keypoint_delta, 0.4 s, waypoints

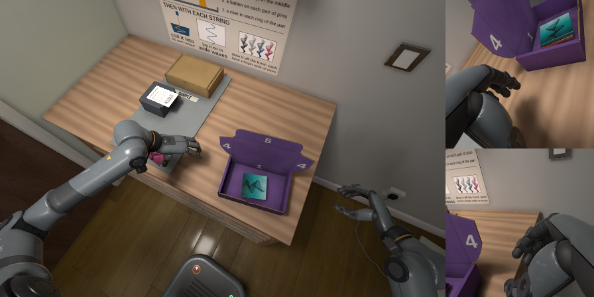R 333 628 143, -60 70 39, 46 -10 88, 30, tips 17 24 123, 26 70 124, 6 70 124, -15 70 121. L -165 683 303, 0 100 -1, -95 0 -32, 96, tips 17 17 120, 29 -109 122, 6 -111 123, -18 -110 119. Base. Camera 1636, -3 89 45, 100 3 0

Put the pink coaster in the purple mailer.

R500500500498500496502499504t500500500i500500500m500501500r500500500 L418513548527500455473502543t500500499i500499499m500499499r500499500 B500500500
